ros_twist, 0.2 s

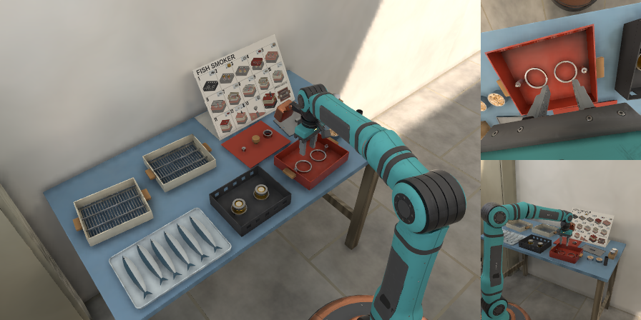R 662 -41 902, 0 0 -100, -34 94 0, 44. Base. Camera -237 556 1933, 65 -24 -72, -38 -92 -3

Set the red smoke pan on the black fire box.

twist: {linear: {x: 0.015, y: -0.050, z: -0.050}, angular: {x: 0.00, y: 0.00, z: 0.00}}
gripper: {position: 0.044}
cmd_vel: {linear: {x: 0.000, y: 0.000}, angular: {z: 0.00}}
